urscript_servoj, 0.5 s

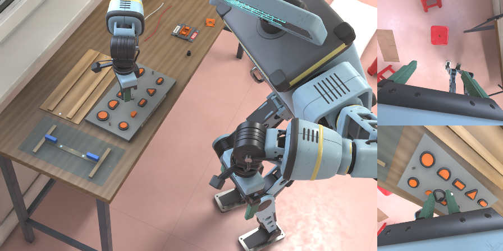R joints 127 47 -106 111 -90 78 -113, 483 -220 84, -1 0 -100, -7 -100 0, 27. L joints 11 122 33 112 122 -87 36, 429 364 306, 0 0 -100, 0 -100 0, 110. Torso joints 340. Base. Camera 919 911 1456, -32 -53 -78, -89 44 7
servoj([2.2190, 0.8170, -1.8433, 1.9308, -1.5695, 1.3657, -1.9642]) # right
rq_move(192) # right
servoj([0.2005, 2.1380, 0.5838, 1.9500, 2.1218, -1.5220, 0.6290]) # left
rq_move(0) # left
set_torso([0.340])
set_base([0.000, 0.000, 0.0000])

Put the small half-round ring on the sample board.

servoj([2.1809, 0.7397, -1.8575, 1.9374, -1.6088, 1.3279, -2.2380]) # right
rq_move(206) # right
servoj([0.1921, 2.1366, 0.5802, 1.9543, 2.1168, -1.5138, 0.6307]) # left
set_torso([0.344])
